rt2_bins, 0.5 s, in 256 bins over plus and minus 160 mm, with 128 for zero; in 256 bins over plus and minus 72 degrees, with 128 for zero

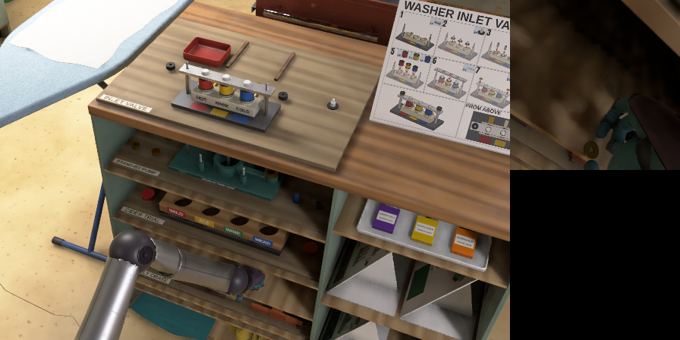R 664 -190 317, 1 0 -100, 100 -9 1, 15, tips 17 26 107, 17 68 108, 7 44 74, -10 40 66, -21 39 60. Base. Camera -413 -505 1856, 71 19 -68, 29 -96 3

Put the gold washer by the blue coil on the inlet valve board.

0 128 128 126 128 128 128 226 129 132 128 129 124 128 128 128 128 128 128 128 128 128 128 128 128 128
